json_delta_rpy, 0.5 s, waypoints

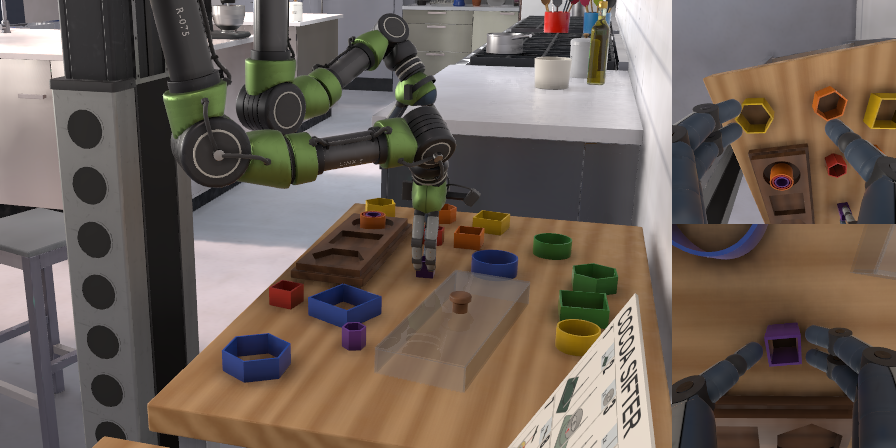R 397 93 854, 0 0 -100, 8 -100 0, 37, tips 0 -28 145, 12 27 146, -12 27 146. L 291 471 970, 0 0 -100, 96 -26 0, 74, tips 0 46 146, 12 -45 147, -12 -45 147. Base. Camera 653 -1268 1336, -28 91 -29, 96 30 0

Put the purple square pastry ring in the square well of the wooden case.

{"right": {"position": {"x": 0.0, "y": -0.1, "z": -2.3}, "rotation": {"roll": 0.1, "pitch": -0.1, "yaw": 0.0}, "grip": 0.21, "thumb": {"thumb_x": 0.0, "thumb_y": 5.6, "thumb_z": 0.4}, "index": {"index_x": 0.0, "index_y": -6.1, "index_z": 0.4}, "middle": {"middle_x": 0.0, "middle_y": -5.9, "middle_z": 0.4}}, "left": {"position": {"x": 0.2, "y": -0.1, "z": 0.0}, "rotation": {"roll": 0.0, "pitch": -0.1, "yaw": 0.0}, "grip": 0.58, "thumb": {"thumb_x": 0.0, "thumb_y": -0.3, "thumb_z": 0.0}, "index": {"index_x": 0.0, "index_y": -0.3, "index_z": 0.1}, "middle": {"middle_x": 0.0, "middle_y": -0.3, "middle_z": 0.1}}}
